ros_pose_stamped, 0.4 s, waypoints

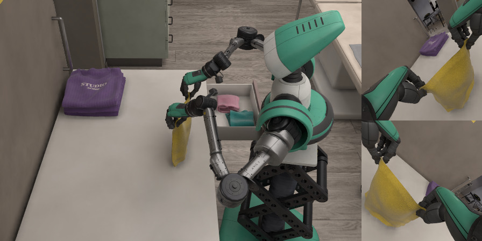R 452 -42 1033, 18 6 -98, 93 31 19, 0, tips 16 40 125, 22 52 126, 4 49 125, -13 47 122, -28 49 109. L 452 150 1044, 16 -5 -99, -94 29 -17, 0, tips 14 -40 124, 22 -51 126, 6 -50 126, -12 -47 121, -27 -49 109. Base. Camera 134 1310 2139, 19 -72 -67, -97 -26 1
right_pose: {position: {x: 0.4517, y: -0.0416, z: 1.0334}, orientation: {x: 0.584, y: 0.806, z: 0.075, w: 0.056}}
right_gripper: {position: 0.0000}
right_thumb: {thumb_x: 0.0164, thumb_y: 0.0402, thumb_z: 0.1246}
right_index: {index_x: 0.0219, index_y: 0.0517, index_z: 0.1261}
right_middle: {middle_x: 0.0035, middle_y: 0.0490, middle_z: 0.1254}
right_ring: {ring_x: -0.0128, ring_y: 0.0470, ring_z: 0.1218}
right_little: {little_x: -0.0279, little_y: 0.0493, little_z: 0.1093}
left_pose: {position: {x: 0.4523, y: 0.1498, z: 1.0439}, orientation: {x: -0.590, y: 0.803, z: -0.070, w: 0.050}}
left_gripper: {position: 0.0000}
left_thumb: {thumb_x: 0.0144, thumb_y: -0.0401, thumb_z: 0.1244}
left_index: {index_x: 0.0218, index_y: -0.0509, index_z: 0.1259}
left_middle: {middle_x: 0.0057, middle_y: -0.0501, middle_z: 0.1255}
left_ring: {ring_x: -0.0124, ring_y: -0.0472, ring_z: 0.1215}
left_little: {little_x: -0.0271, little_y: -0.0488, little_z: 0.1094}
base: {forward: 0.0000, left: 0.0000, turn_left: 0.000}

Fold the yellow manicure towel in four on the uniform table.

right_pose: {position: {x: 0.4849, y: -0.0414, z: 1.0050}, orientation: {x: 0.585, y: 0.808, z: 0.056, w: 0.045}}
right_thumb: {thumb_x: 0.0211, thumb_y: 0.0821, thumb_z: 0.0998}
right_index: {index_x: 0.0180, index_y: 0.0250, index_z: 0.1129}
right_middle: {middle_x: 0.0051, middle_y: 0.0374, middle_z: 0.1187}
right_ring: {ring_x: -0.0128, ring_y: 0.0475, ring_z: 0.1217}
right_little: {little_x: -0.0278, little_y: 0.0493, little_z: 0.1093}
left_pose: {position: {x: 0.4862, y: 0.1501, z: 1.0149}, orientation: {x: -0.591, y: 0.804, z: -0.055, w: 0.039}}
left_thumb: {thumb_x: 0.0205, thumb_y: -0.0818, thumb_z: 0.0999}
left_index: {index_x: 0.0180, index_y: -0.0247, index_z: 0.1128}
left_middle: {middle_x: 0.0049, middle_y: -0.0375, middle_z: 0.1186}
left_ring: {ring_x: -0.0124, ring_y: -0.0476, ring_z: 0.1215}
left_little: {little_x: -0.0271, little_y: -0.0496, little_z: 0.1094}
base: {forward: 0.0001, left: 0.0000, turn_left: 0.000}
